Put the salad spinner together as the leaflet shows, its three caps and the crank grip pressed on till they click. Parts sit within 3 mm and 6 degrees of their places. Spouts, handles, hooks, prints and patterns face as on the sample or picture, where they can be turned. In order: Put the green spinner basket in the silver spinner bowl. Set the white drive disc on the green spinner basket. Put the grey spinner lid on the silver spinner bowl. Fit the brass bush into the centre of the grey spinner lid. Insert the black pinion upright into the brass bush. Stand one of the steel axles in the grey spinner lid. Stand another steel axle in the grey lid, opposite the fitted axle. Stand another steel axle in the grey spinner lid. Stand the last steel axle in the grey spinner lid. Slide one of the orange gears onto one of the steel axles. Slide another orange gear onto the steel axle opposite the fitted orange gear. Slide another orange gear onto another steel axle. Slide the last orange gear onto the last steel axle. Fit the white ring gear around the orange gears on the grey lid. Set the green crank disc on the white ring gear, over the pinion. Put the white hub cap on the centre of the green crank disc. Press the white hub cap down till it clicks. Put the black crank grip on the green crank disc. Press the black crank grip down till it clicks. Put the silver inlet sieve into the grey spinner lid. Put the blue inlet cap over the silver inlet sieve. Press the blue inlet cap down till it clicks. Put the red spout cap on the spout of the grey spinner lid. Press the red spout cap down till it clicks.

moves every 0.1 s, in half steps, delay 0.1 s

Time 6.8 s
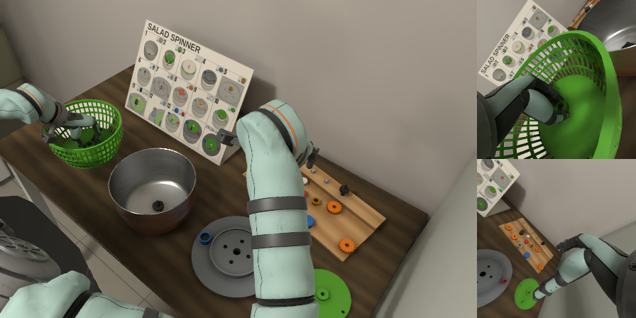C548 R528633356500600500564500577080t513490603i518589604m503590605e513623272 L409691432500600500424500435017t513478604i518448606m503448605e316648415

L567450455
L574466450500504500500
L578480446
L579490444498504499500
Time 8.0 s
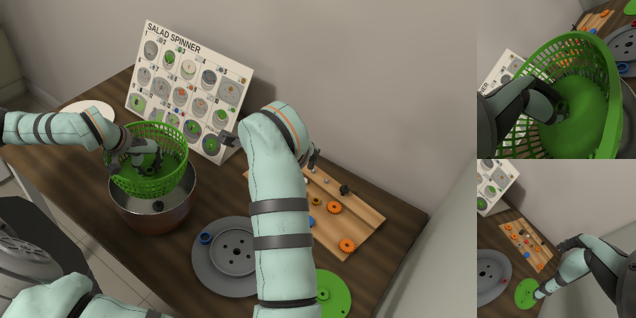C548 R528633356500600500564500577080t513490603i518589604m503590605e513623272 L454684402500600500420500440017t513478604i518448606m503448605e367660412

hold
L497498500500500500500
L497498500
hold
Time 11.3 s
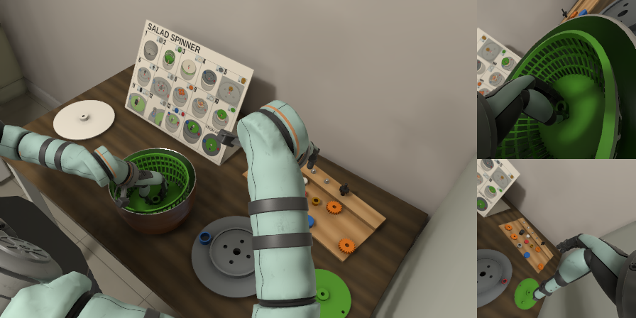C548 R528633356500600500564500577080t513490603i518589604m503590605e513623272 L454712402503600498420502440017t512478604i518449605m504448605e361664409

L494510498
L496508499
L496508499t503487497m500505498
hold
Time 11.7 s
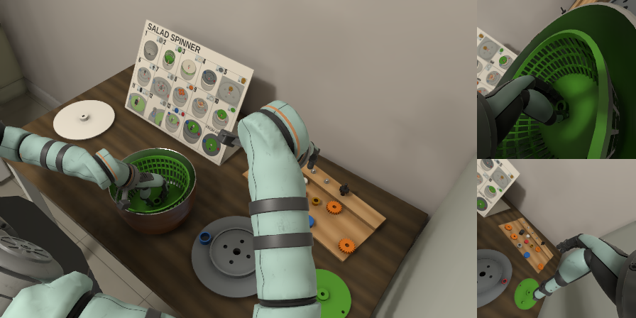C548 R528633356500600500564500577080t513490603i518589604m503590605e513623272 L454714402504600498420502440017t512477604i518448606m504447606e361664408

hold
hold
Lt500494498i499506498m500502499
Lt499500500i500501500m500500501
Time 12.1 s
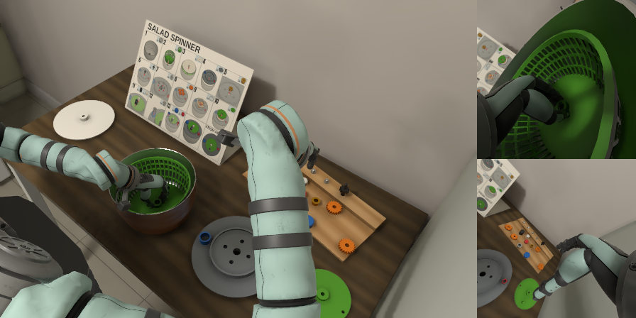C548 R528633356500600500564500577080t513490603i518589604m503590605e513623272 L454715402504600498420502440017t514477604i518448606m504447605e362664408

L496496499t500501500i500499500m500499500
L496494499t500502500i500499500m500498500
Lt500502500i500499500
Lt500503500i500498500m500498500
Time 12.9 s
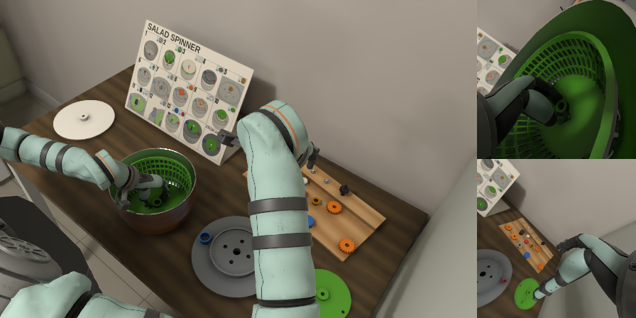C548 R528633356500600500564500577080t513490603i518589604m503590605e513623272 L454715402503600498420502440027t513481604i518441606m504442605e361664408

L497468500i500501500
L497438500
L498414499e504486517
L497402500e509482521
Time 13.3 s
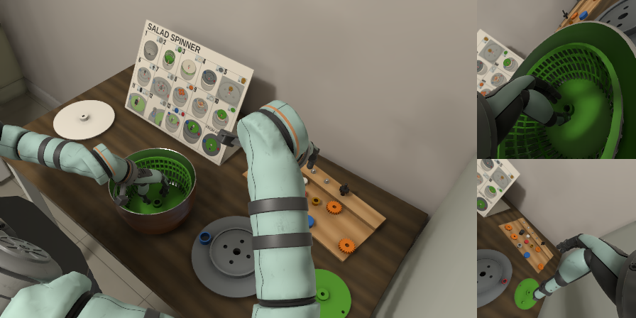C548 R528633356500600500564500577080t513490603i518589604m503590605e513623272 L454708402504600498420502440030t513482604i518439605m504440605e361664409

L489400509500502500500
L478410523500504500500t500503500i500497500m500497500
L458436549500504500500t500504500i500496500m500496500
L440464570502504501500t500503500
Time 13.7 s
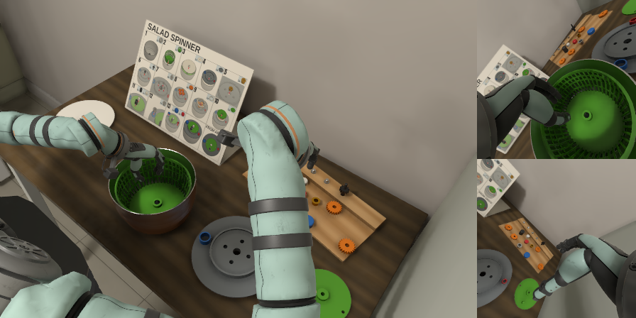C548 R528633356500600500564500577080t513490603i518589604m503590605e513623272 L453690404504600498419502441030t513482604i518440605m504440605e361660414

L431482578
L429490579499504502500
L431500580
L431510580502504501500
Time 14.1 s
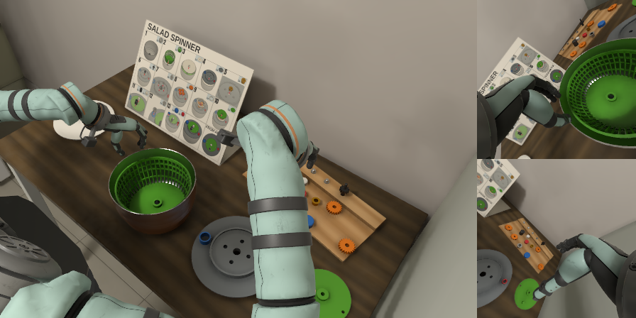C548 R528633356500600500564500577080t513490603i518589604m503590605e513623272 L438682421503600498417501444037t513485604i518436605m503436605e345653422

L432516579502504501500
L434522577502504501500e434458509
L434526577502504501500
L433528575502504501500
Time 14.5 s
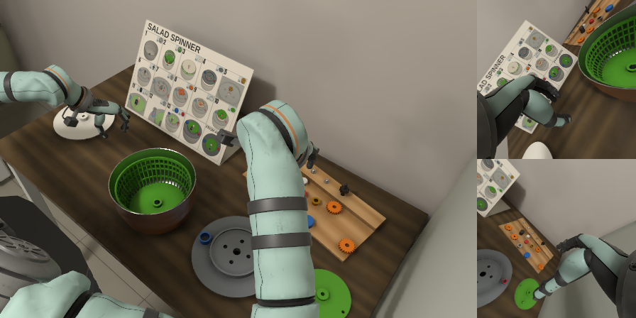C548 R528633356500600500564500577080t513490603i518589604m503590605e513623272 L423686439502600499415501447037t513485604i518436605m503436605e328644425

L433528575502504501500
L435528576
L435528576502504501500
L433528575
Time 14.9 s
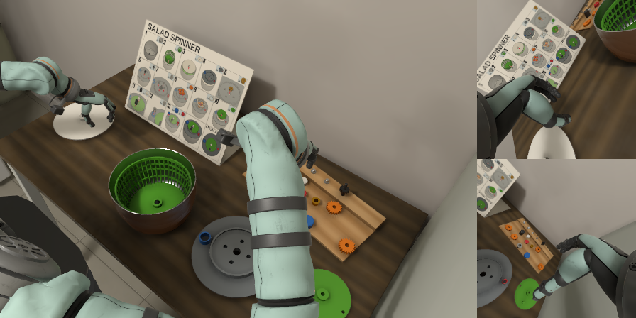C548 R528633356500600500564500577080t513490603i518589604m503590605e513623272 L409693456501600499414501449037t513485604i518436605m503436605e318636425

L433528575502504501500
L435528576502504501500
L435528576502504501500
L439530571502504501500
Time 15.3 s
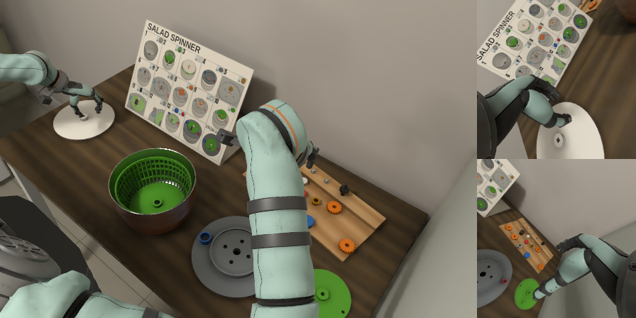C548 R528633356500600500564500577080t513490603i518589604m503590605e513623272 L394700474501600499412500452037t513485604i518436605m503436605e315632426

L453534555502504501500
L470536532
L485524514502502501500
hold
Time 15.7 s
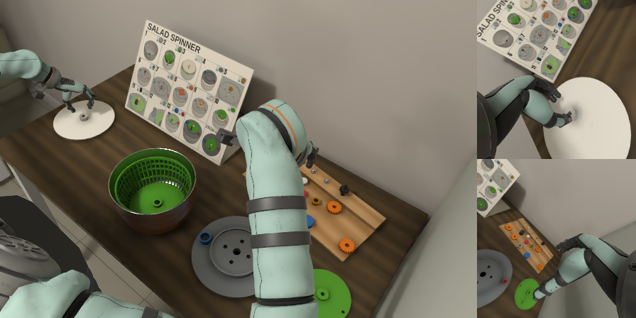C548 R528633356500600500564500577080t513490603i518589604m503590605e513623272 L384708486500600499411500454037t513485604i518436605m503436605e319636426

hold
hold
hold
hold
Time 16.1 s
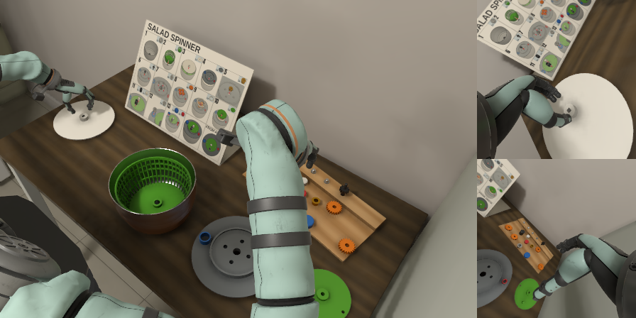C548 R528633356500600500564500577080t513490603i518589604m503590605e513623272 L383709487500600499411500455037t513485604i518436605m503436605e320637426

L500496497
L503496497
hold
hold
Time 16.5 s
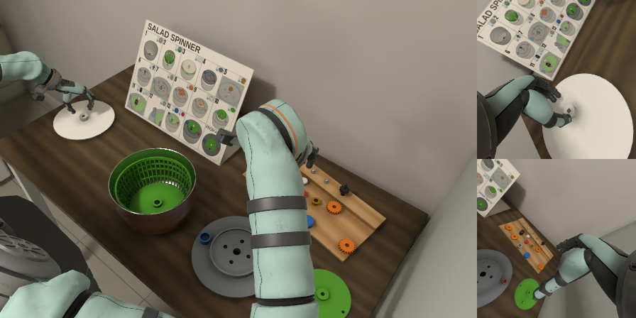C548 R528633356500600500564500577080t513490603i518589604m503590605e513623272 L384709487500600500411500455037t513485604i518436605m503436605e320637426

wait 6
L497516500
L496532502
L496532502
L497526500
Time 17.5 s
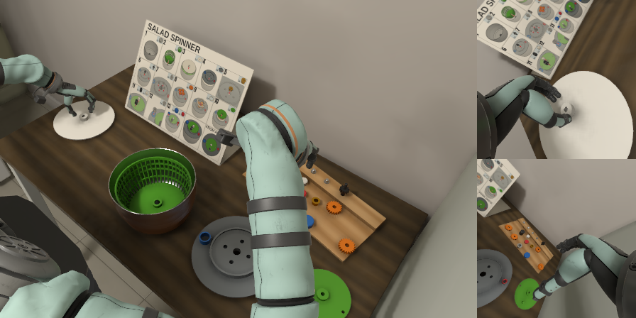C548 R528633356500600500564500577080t513490603i518589604m503590605e513623272 L383712487500600499411500455037t513485604i518436605m503436605e322640425

L500514497
hold
hold
L498496499t500496500i500503500m500503500
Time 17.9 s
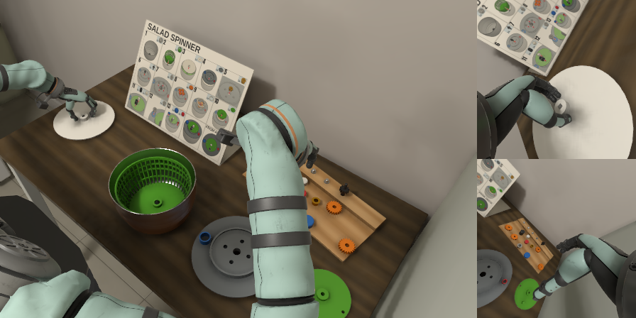C548 R528633356500600500564500577080t513490603i518589604m503590605e513623272 L383717487500600499411500455037t513485604i518436605m503436605e324642424

Lt500494500i500505500m500505500
Li500505500
Lt500495500i500505500m500505500
Lt500496500i500505500m500505500
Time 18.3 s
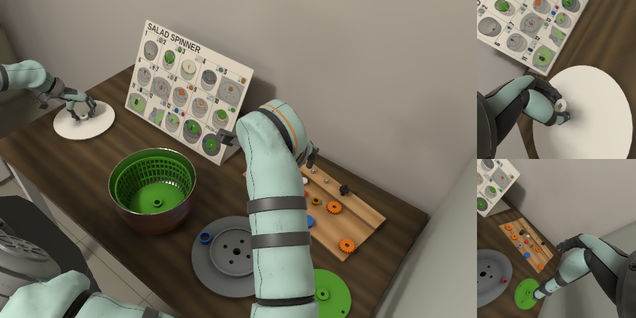C548 R528633356500600500564500577080t513490603i518589604m503590605e513623272 L383717487500600500411500455027t513480605i518441605m504440605e324642424

Lt500496500i500505500m500505500
Lt500501500i501500500m500505500
Lt500497499i500502499m500500499
Lt501491498i500505499m500501499
Lt501486497i499508498m500502499
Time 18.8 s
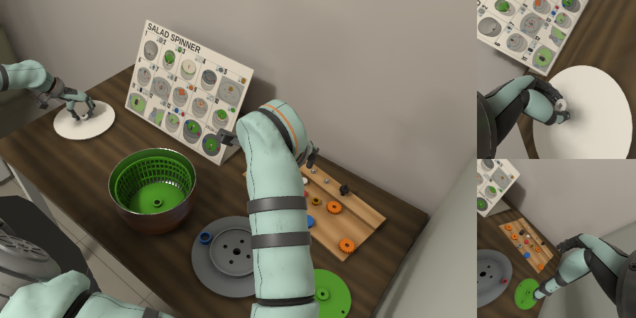C548 R528633356500600500564500577080t513490603i518589604m503590605e513623272 L383717487500600500411500455023t513480605i518443605m503445606e324642424

Lt501488497m500503499
Lm500504499
Lt501491498i500507498
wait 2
L502472494m500503499
L509448487
L527442465502502501500
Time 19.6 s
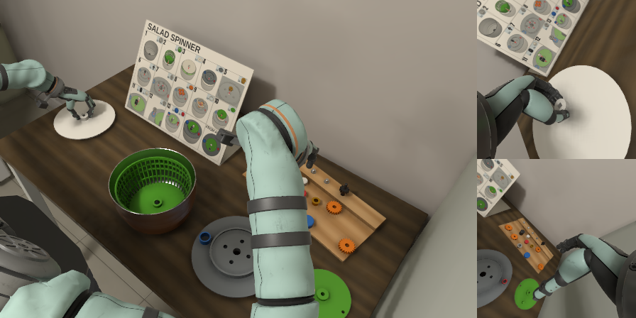C548 R528633356500600500564500577080t513490603i518589604m503590605e513623272 L383717487500600499411500455020t513477605i518444605m503445605e323641425

L547442443t501488497i499508498
L556444432498502499500t501487496m501504499
L557446430498504499500t501486496i499509498
L557446430
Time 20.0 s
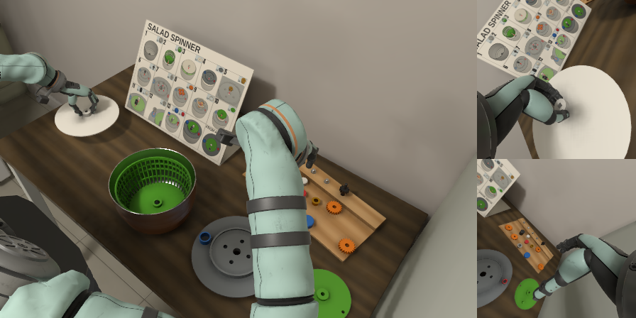C548 R528633356500600500564500577080t513490603i518589604m503590605e513623272 L392703476499600500410500456020t513477604i518444605m503445605e317633426

L557446430t501487496m500505498
L556446432498502499500e507502504
L557448430498504499500
L558452429
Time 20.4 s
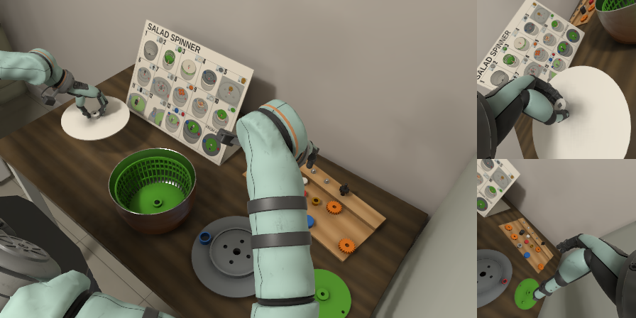C548 R528633356500600500564500577080t513490603i518589604m503590605e513623272 L405692461500600500410500457020t513477604i518444606m503445605e317631427

L557456428
L560462427500502500500
L562470424500504500500
L562478422498504499500
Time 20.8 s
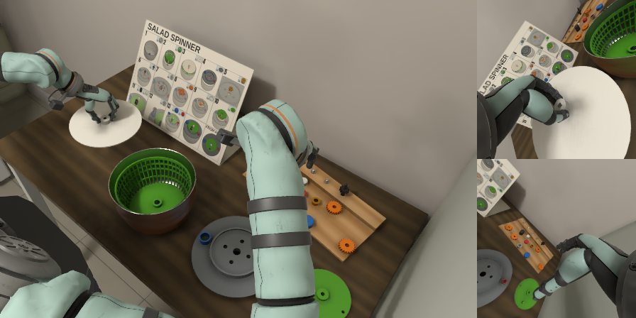C548 R528633356500600500564500577080t513490603i518589604m503590605e513623272 L418683446500600500409500459020t513477604i518444606m503445605e324633429

L562482422
L562488422498502499500
L564494423498504499500
L564496423
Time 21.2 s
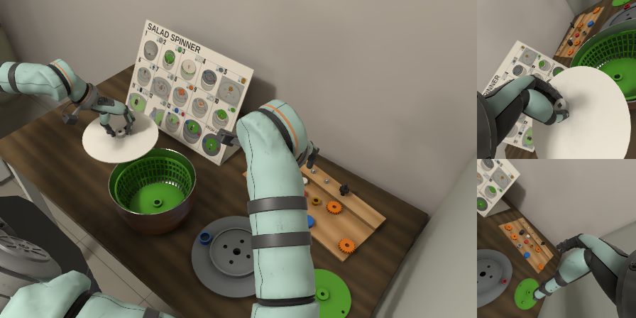C548 R528633356500600500564500577080t513490603i518589604m503590605e513623272 L433680428500600500408500460020t513477604i518444606m503445605e338640430

L562496422500502500500
L562496422500502500500
L559500425
L544512443500502500500
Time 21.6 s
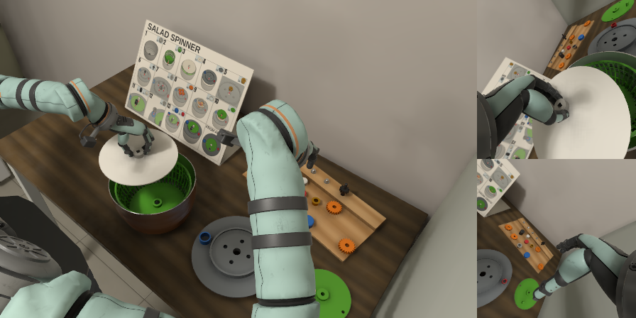C548 R528633356500600500564500577080t513490603i518589604m503590605e513623272 L447679411500600500407500462020t513477604i518444606m503445605e356647427

L527522462
L512514484500502497500
hold
hold
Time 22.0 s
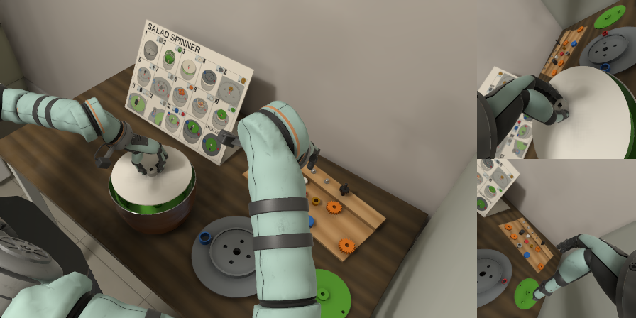C548 R528633356500600500564500577080t513490603i518589604m503590605e513623272 L455683402500600500407500463020t513477604i518444606m503445605e365651422

hold
hold
Lt500487496
hold
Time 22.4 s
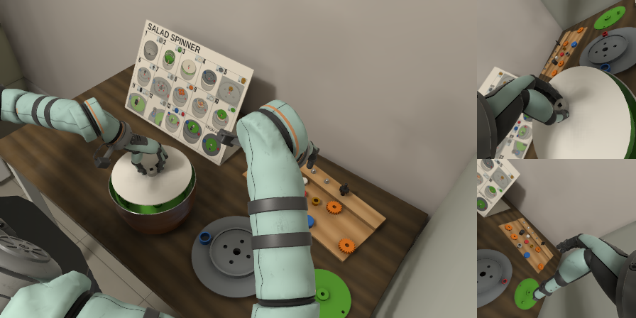C548 R528633356500600500564500577080t513490603i518589604m503590605e513623272 L455683402500600500407500463020t513477604i518444606m503445605e365651422

L494498500
hold
hold
hold
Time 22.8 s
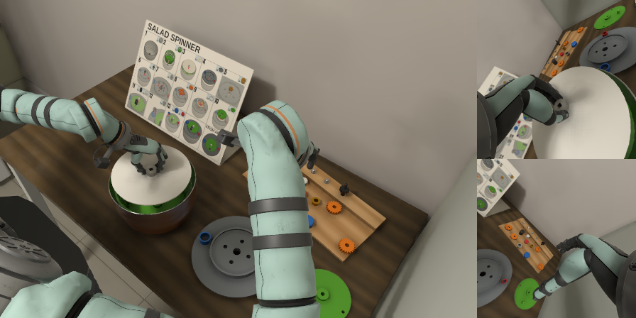C548 R528633356500600500564500577080t513490603i518589604m503590605e513623272 L454683402500600500407500463020t512477604i518444605m503445605e364651422

L498496499
hold
hold
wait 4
L496514499498500499500
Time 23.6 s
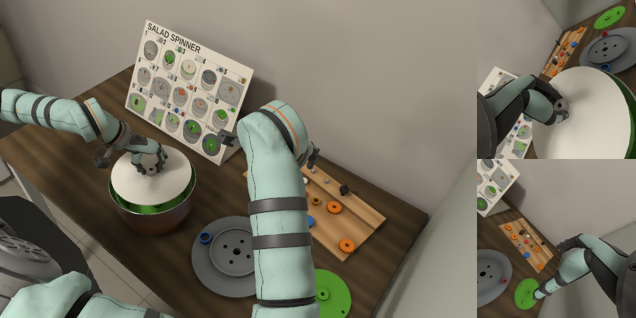C548 R528633356500600500564500577080t513490603i518589604m503590605e513623272 L455683402500600500407500463020t512477604i518444605m503445605e364651422

L494532498498500496500
L494532498t502487497
L496524499500500497500
L497512500
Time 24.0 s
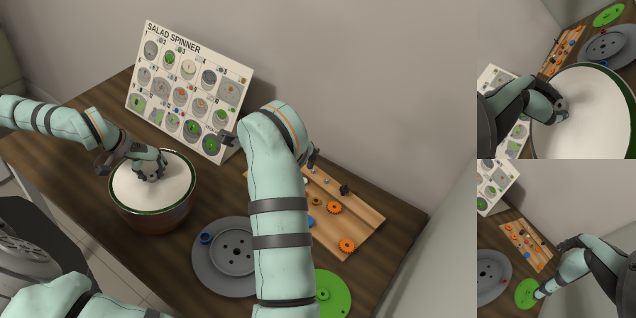C548 R528633356500600500564500577080t513490603i518589604m503590605e513623272 L454690402502600499407502463020t512477604i518444605m503445605e362654421

hold
hold
hold
L498498499
L498502499
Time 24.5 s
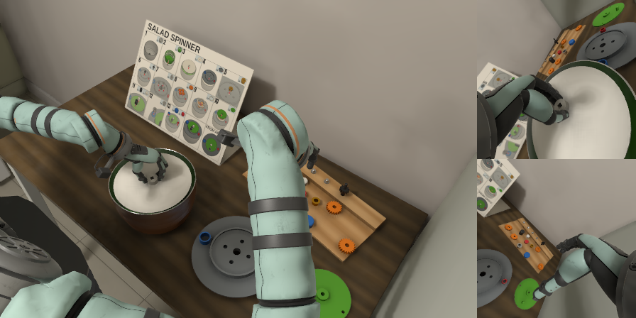C548 R528633356500600500564500577080t513490603i518589604m503590605e513623272 L454691402503600499407502463020t512477604i518444605m503445605e361654420

L497504500
L496504499
L496506499
L497506500
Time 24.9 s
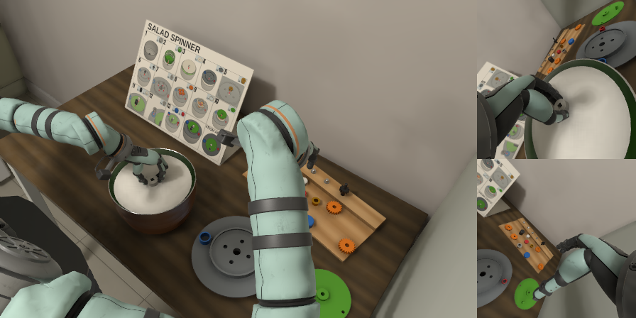C548 R528633356500600500564500577080t513490603i518589604m503590605e513623272 L454693402503600499407502463020t512477604i518444605m503445605e361655420

hold
L498498499
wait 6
Lt501493499i500505499m500502500
L497496500t501500500i500501500m500501500
L497494500t500501500i500499500m500499500
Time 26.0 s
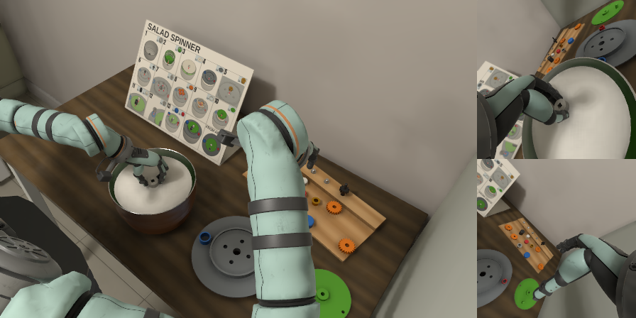C548 R528633356500600500564500577080t513490603i518589604m503590605e513623272 L454693402503600499407502463021t512478605i518444606m503444605e361655419

Lt500501500i500498500m500498500
Lt500502500i500498500m500497500
Lt500502500i500497500m500497500
Lt500504500i500496500m500497500
Lt500503500
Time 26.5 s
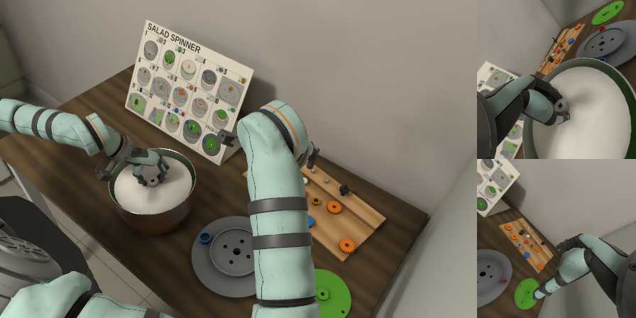C548 R528633356500600500564500577080t513490603i518589604m503590605e513623272 L454693402503600499407502463027t512480605i518441606m503441606e361655419

Li500499500m500498500
R496498502500498500500 L497494500
R487510515500486500500 L497476500t501500500
R480522530501474498500 L501456496
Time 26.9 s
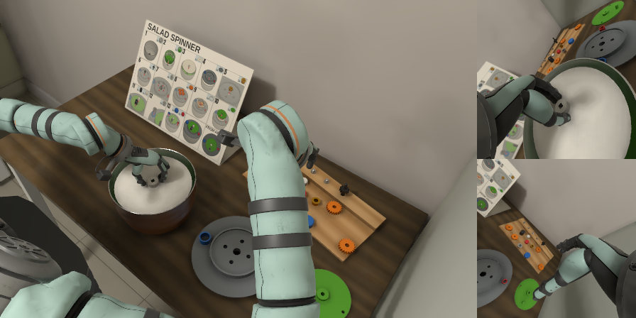C548 R528633356500600500564500577080t513490603i518589604m503590605e513623272 L454693402503600499407502463032t512483605i518439606m503439606e361655419

R476528537501468498500 L515454476
R475528539500464500500 L531462455
R475528539500464500500 L535476451
R476530537501466498500e486540538 L531488455
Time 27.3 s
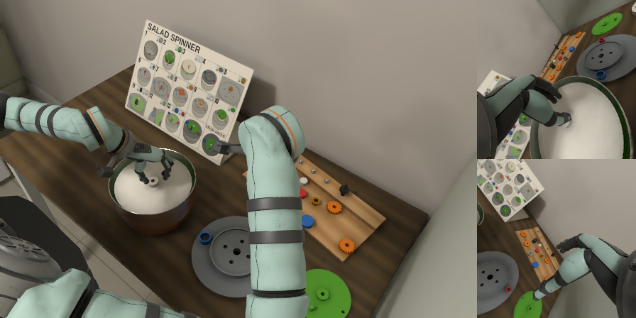C548 R523641365500600500541500591080t513490603i518589604m503590605e512631278 L459684396503600499407502463032t513483605i518439606m503439606e368654419

R474528536501466498500e486538538 L517494475
R476524534500470500500
R483512523500482500500
hold
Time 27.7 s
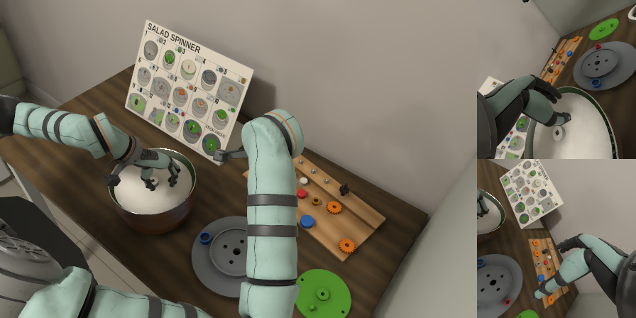C548 R518647373500600500518500598080t513490603i518589604m503590605e510638286 L463683391503600499407502463032t513483605i518439606m503439606e374655416

hold
hold
hold
hold
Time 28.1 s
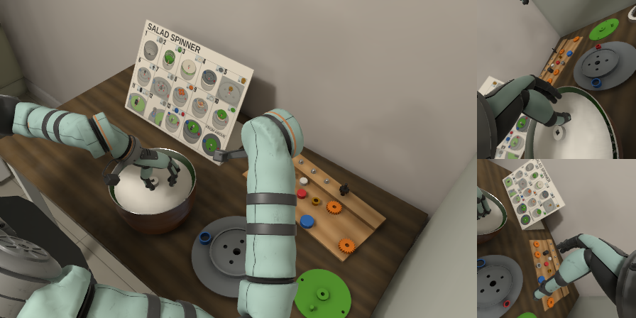C548 R518647373500600500517500599080t513490603i518589604m503590605e509638286 L462683391503600499407502463032t513483605i518439606m503439606e374655416

R494496500
R494494500
R496494499
L497496497
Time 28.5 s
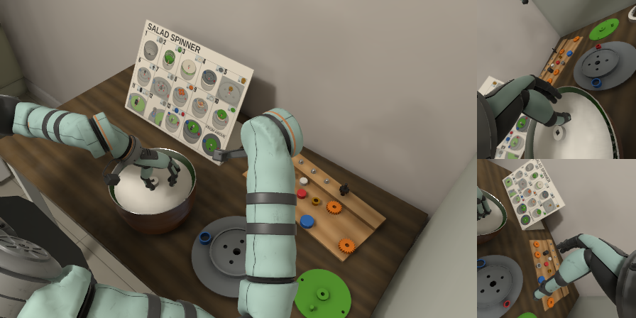C548 R518647373500600500517500599080t513490603i518589604m503590605e509638286 L462683391503600499407502463032t513483605i518439606m503439606e374655416

hold
hold
Lt500501500i500499500m500501499
Lt500507501i499492501m500508495
Lt500516501i497482501m501521481
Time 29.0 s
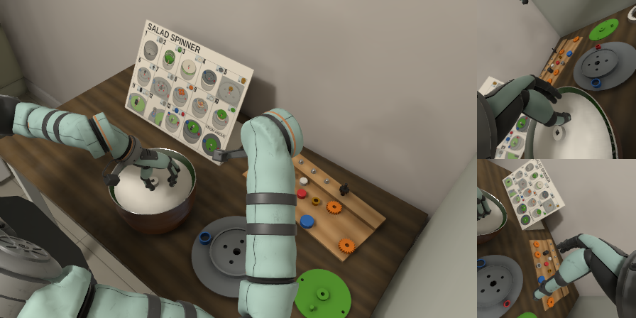C548 R518647373500600500517500598080t513490603i518589604m503590605e509638286 L462683391503600499407502463032t513483605i518438606m503440605e374655416

Lt500523499i496477498m502521469
Lt500521498i496481497m502515466
Lm501506479
Lm500501490
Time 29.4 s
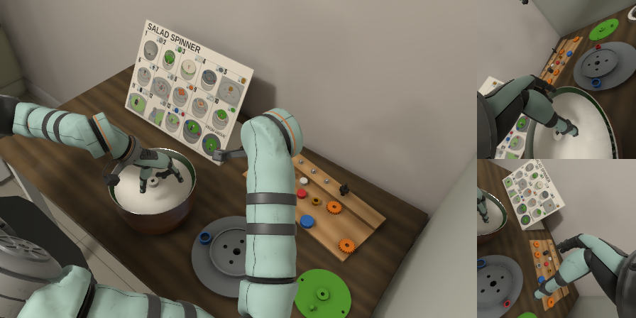C548 R518647373500600500517500598080t513490603i518589604m503590605e509638286 L462683391503600499407502463053t513504605i514416605m505462574e374655416

Lm500500496
Lm500499497
Lm500500498
B505497502
B515492505
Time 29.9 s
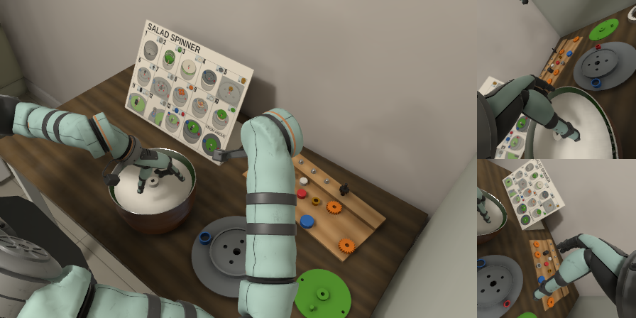C548 R518647373500600500517500598080t513490603i518589604m503590605e509638286 L462683391503600499407502463060t513510603i513411604m505463563e374655416

L503500503 B525486508
B527485509
B519489506
hold
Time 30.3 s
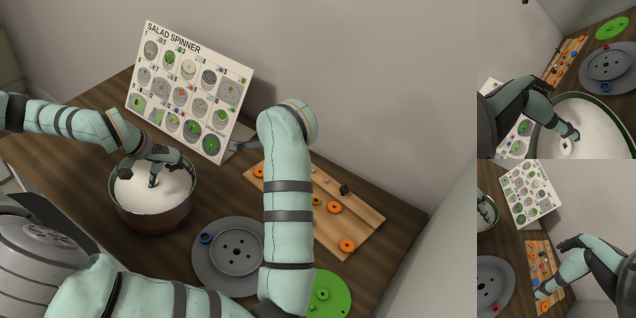C548 R524646378501600500516500599080t513490603i518589604m503590605e520638293 L468683395503600499408503462060t513510603i513411604m505464562e381655419

hold
hold
hold
hold
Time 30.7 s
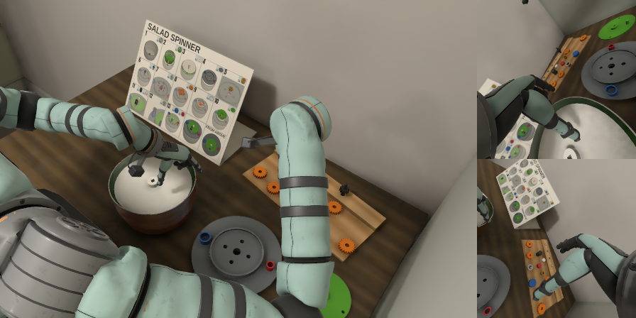C548 R527646380501600500515500599080t513490603i518589604m503590605e522638293 L472683397503600499408503461060t513510603i513411604m505464562e382655420

hold
hold
hold
hold
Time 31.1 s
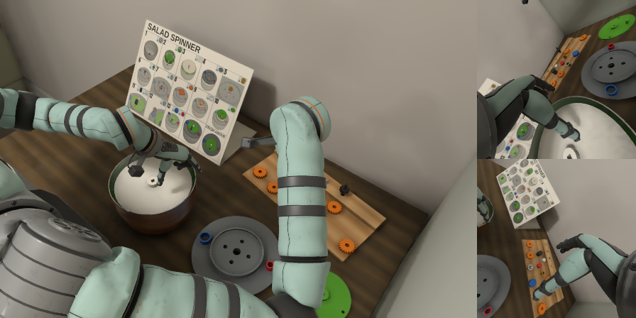C548 R528647381500600500515500599080t513490603i518589604m503590605e522638294 L473683397503600499408502461060t513510603i513411604m505464562e383655420

hold
hold
L520498477499504502500t500496501i500504501
L542502451500506503500t500491501i500509501
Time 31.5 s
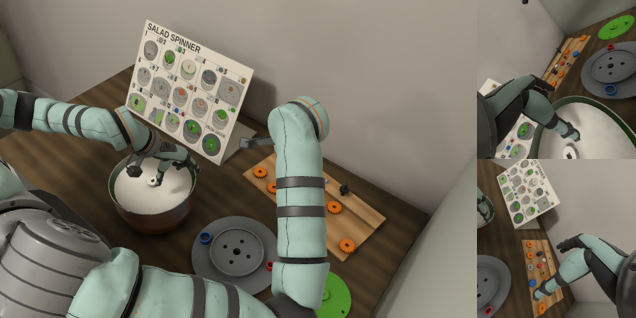C548 R528647380500600500515500599080t513490603i518589604m503590605e522638293 L472683397503600499408502461060t513510603i513411604m505464562e383655420

L553510432500508503500i500509501
L558520420500512503500t500494500i500507500
L558534420500512503500t500497500i500502500
R496496499 L553550426499512504500t500492501i500509501m500500499
